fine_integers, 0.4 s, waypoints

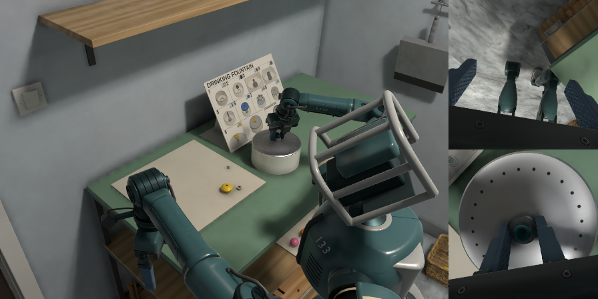R 239 -611 117, 16 -31 -94, -90 -43 -1, 31. L 471 142 269, 0 0 -100, 0 -100 0, 110. Base. Camera 244 676 964, 12 -80 -58, -99 -15 0
23938,-61102,11671,24778,-15610,4477,3084,47115,14223,26857,31415,4,7,11000,0,0,0

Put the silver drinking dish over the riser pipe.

23988,-61085,11760,24834,-15650,4421,4584,47113,14224,26857,31415,4,6,11000,-23,-9,0
